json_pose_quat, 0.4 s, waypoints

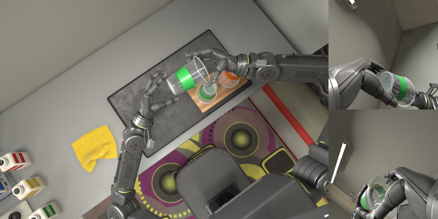R 523 -98 384, 5 100 0, 100 -5 0, 81, tips 12 -15 100, 18 90 104, 3 79 105, -10 79 102, -24 81 90. L 524 -4 375, -8 -100 4, -77 3 -64, 79, tips 12 6 105, 18 -85 106, 3 -87 105, -10 -86 102, -23 -85 87. Base. Camera 388 95 1025, 14 -7 -99, -57 -82 -2
{"right": {"position": [0.523, -0.098, 0.384], "rotation": [0.486, -0.513, -0.487, -0.513], "gripper": 0.081, "thumb": [0.012, -0.015, 0.100], "index": [0.018, 0.090, 0.104], "middle": [0.003, 0.079, 0.105], "ring": [-0.010, 0.079, 0.102], "little": [-0.024, 0.081, 0.090]}, "left": {"position": [0.524, -0.004, 0.375], "rotation": [0.330, 0.267, -0.638, 0.642], "gripper": 0.079, "thumb": [0.012, 0.006, 0.105], "index": [0.018, -0.085, 0.106], "middle": [0.003, -0.087, 0.105], "ring": [-0.010, -0.086, 0.102], "little": [-0.023, -0.085, 0.087]}, "base": [0.000, 0.000, 0.000]}

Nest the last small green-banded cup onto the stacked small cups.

{"right": {"position": [0.522, -0.098, 0.385], "thumb": [0.013, -0.013, 0.101], "index": [0.018, 0.088, 0.105], "middle": [0.003, 0.078, 0.105], "little": [-0.023, 0.080, 0.089]}, "left": {"position": [0.522, -0.031, 0.375], "rotation": [0.332, 0.267, -0.636, 0.644], "gripper": 0.080, "thumb": [0.012, 0.006, 0.104], "middle": [0.003, -0.086, 0.105]}}
